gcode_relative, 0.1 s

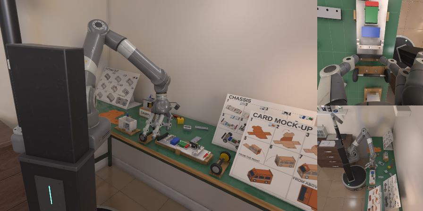R 301 -329 74, -8 -14 -99, -90 43 1, 61, tips 0 -46 176, 30 125 157, 0 39 178, -30 124 157. Base. Camera -641 -450 539, 93 15 -33, 19 -98 7

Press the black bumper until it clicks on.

G91 G1 X-0.4 Y0.0 Z-0.1 A1.4 B-0.7 C0.0 S49.6
M100 (thumb) 0.0 2.0 0.0
M100 (middle) 0.0 1.3 0.4
